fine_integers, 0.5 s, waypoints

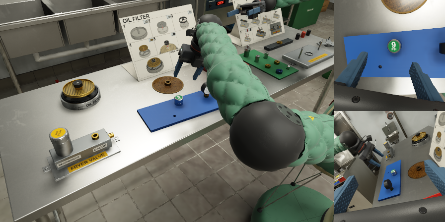R 656 -128 280, 27 96 -7, 91 -28 -31, 110. L 656 315 161, 34 5 -94, -66 -70 -27, 70. Base. Camera 221 1031 657, 46 -63 -63, -80 -59 1
65613,-12811,28024,-15701,-8309,-11459,11000,65594,31542,16104,-27048,11318,-4404,6952,0,0,0

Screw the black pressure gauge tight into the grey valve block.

65619,-12940,27987,-15694,-8312,-11469,11000,61825,21414,14679,-29983,8811,-781,6952,0,-2,-1
